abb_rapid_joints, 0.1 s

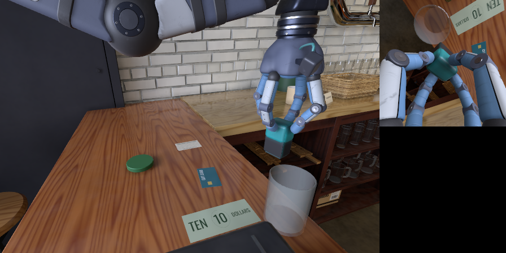R joints 14 56 57 0 -114 -116, 541 -136 201, 0 0 -100, -20 98 0, 41, tips 0 -29 146, 23 0 146, 1 28 146, -24 0 146. Torso joints 678. Base. Camera 251 -399 345, 32 86 -39, 93 -37 -4
MoveAbsJ [14.1,56.3,57.4,0.2,-114.0,-115.9], vmax, fine, tool0;
g_MoveTo 40.8;
Set_thumb [0.0,-29.2,145.9];
Set_index [23.0,0.3,146.1];
Set_middle [0.6,27.6,145.9];
Set_ring [-23.8,0.3,146.0];
Set_torso [678.0];
Set_base [0.0,0.0,0.0];

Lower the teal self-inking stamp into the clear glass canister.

MoveAbsJ [18.2,57.0,56.1,-0.3,-113.2,-119.5], vmax, fine, tool0;
g_MoveTo 26.3;
Set_thumb [0.0,-19.4,142.0];
Set_index [9.0,0.4,140.2];
Set_middle [0.3,12.8,140.1];
Set_ring [-9.2,0.2,139.2];
Set_base [-0.1,0.1,0.0];
